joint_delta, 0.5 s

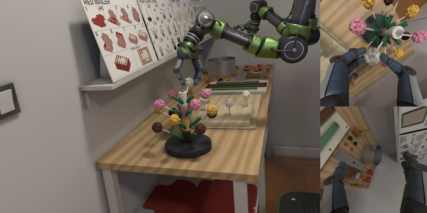R joints 37 -3 129 0 -107 0, 457 -507 308, 68 -52 -52, 41 -32 86, 126, tips 0 -75 146, 12 74 147, -12 74 147. L joints 11 8 110 -30 -79 -153, 541 394 249, 3 19 -98, 69 71 16, 30, tips 0 23 145, 12 -24 146, -12 -25 146. Torso joints 799. Base. Camera 190 1496 507, 38 -88 -29, -92 -36 -12

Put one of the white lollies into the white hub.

R500500500500500500500i500500500m500500500 L499499501499499500504t500502500i500498500m500498500 B500500500
